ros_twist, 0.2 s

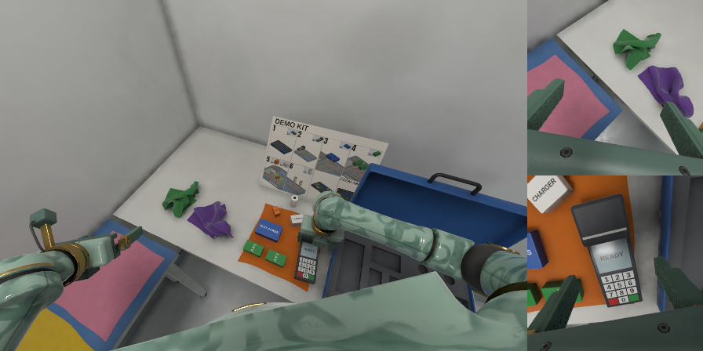R 300 -223 102, 0 -1 -100, -46 -89 1, 85. L 353 298 279, 67 0 -74, -1 -100 -1, 110. Base. Head -12 52. Camera 95 -15 749, 61 -12 -78, -20 -98 0

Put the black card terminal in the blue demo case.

right_twist: {linear: {x: 0.002, y: 0.004, z: -0.024}, angular: {x: 0.00, y: 0.00, z: 0.00}}
right_gripper: {position: 0.085}
left_twist: {linear: {x: 0.000, y: 0.000, z: 0.000}, angular: {x: 0.00, y: 0.00, z: 0.00}}
left_gripper: {position: 0.110}
cmd_vel: {linear: {x: 0.000, y: 0.000}, angular: {z: 0.00}}
head: {pan: 0.00, tilt: 0.00}
